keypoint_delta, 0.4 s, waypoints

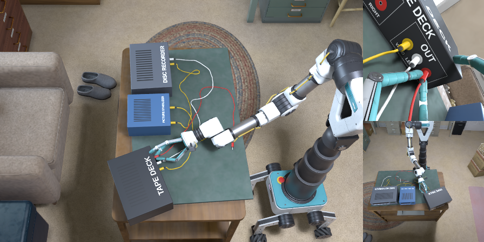R -73 1732 816, -87 35 -36, -49 -45 75, 43, tips 0 -8 198, 56 34 199, -10 5 198. Base. Camera 1785, 2 86 50, 100 -2 0

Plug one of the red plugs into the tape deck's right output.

R498501500502504496498500504t500499500i501501500m499500500 B500500500
